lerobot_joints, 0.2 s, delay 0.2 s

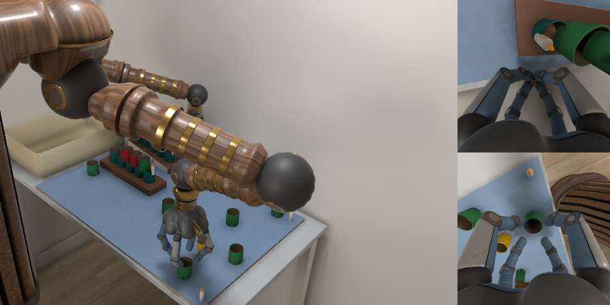R joints 74 82 -140 137 44 -66 -35, 341 -308 91, 0 0 -100, -38 93 0, 55, tips 0 -37 179, 37 0 179, 0 38 179, -37 0 179. L joints 18 65 -93 62 53 -81 1, 816 127 81, 13 24 -96, -66 75 9, 10, tips 0 15 178, 15 0 177, 0 -14 177, -14 0 177. Torso joints 448. Base. Camera -380 -985 1021, 69 52 -50, 63 -77 7
{"right_j1.pos": 74.3, "right_j2.pos": 81.8, "right_j3.pos": -139.6, "right_j4.pos": 137.1, "right_j5.pos": 44.3, "right_j6.pos": -65.9, "right_j7.pos": -35.2, "right_grip.pos": 28, "right_thumb_x.pos": 0.0, "right_thumb_y.pos": -37.3, "right_thumb_z.pos": 178.5, "right_index_x.pos": 37.3, "right_index_y.pos": -0.2, "right_index_z.pos": 178.7, "right_middle_x.pos": -0.2, "right_middle_y.pos": 37.6, "right_middle_z.pos": 178.9, "right_ring_x.pos": -37.2, "right_ring_y.pos": -0.3, "right_ring_z.pos": 178.7, "left_j1.pos": 17.9, "left_j2.pos": 64.8, "left_j3.pos": -93.4, "left_j4.pos": 61.8, "left_j5.pos": 53.5, "left_j6.pos": -80.8, "left_j7.pos": 1.3, "left_grip.pos": 5, "left_thumb_x.pos": 0.0, "left_thumb_y.pos": 14.8, "left_thumb_z.pos": 177.6, "left_index_x.pos": 15.3, "left_index_y.pos": -0.3, "left_index_z.pos": 176.7, "left_middle_x.pos": -0.2, "left_middle_y.pos": -14.4, "left_middle_z.pos": 176.9, "left_ring_x.pos": -14.2, "left_ring_y.pos": 0.3, "left_ring_z.pos": 176.7, "t1.pos": 448.4, "forward.pos": 0.0, "left.pos": 0.0, "turn_left.pos": 0.0}

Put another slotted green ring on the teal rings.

{"right_j1.pos": 74.3, "right_j2.pos": 81.7, "right_j3.pos": -139.7, "right_j4.pos": 137.1, "right_j5.pos": 44.2, "right_j6.pos": -65.9, "right_j7.pos": -35.2, "right_grip.pos": 28, "right_thumb_x.pos": 0.0, "right_thumb_y.pos": -36.5, "right_thumb_z.pos": 178.5, "right_index_x.pos": 36.6, "right_index_y.pos": -0.2, "right_index_z.pos": 178.9, "right_middle_x.pos": -0.2, "right_middle_y.pos": 37.9, "right_middle_z.pos": 179.0, "right_ring_x.pos": -36.5, "right_ring_y.pos": -0.3, "right_ring_z.pos": 179.0, "left_j1.pos": 23.4, "left_j2.pos": 69.5, "left_j3.pos": -92.1, "left_j4.pos": 75.9, "left_j5.pos": 56.3, "left_j6.pos": -90.0, "left_j7.pos": 4.7, "left_grip.pos": 0, "left_thumb_x.pos": 0.0, "left_thumb_y.pos": 12.7, "left_thumb_z.pos": 176.6, "left_index_x.pos": 12.3, "left_index_y.pos": -0.4, "left_index_z.pos": 175.3, "left_middle_x.pos": -0.2, "left_middle_y.pos": -11.2, "left_middle_z.pos": 174.6, "left_ring_x.pos": -11.3, "left_ring_y.pos": 0.3, "left_ring_z.pos": 175.2, "t1.pos": 449.1, "forward.pos": 0.0, "left.pos": -0.1, "turn_left.pos": 0.0}
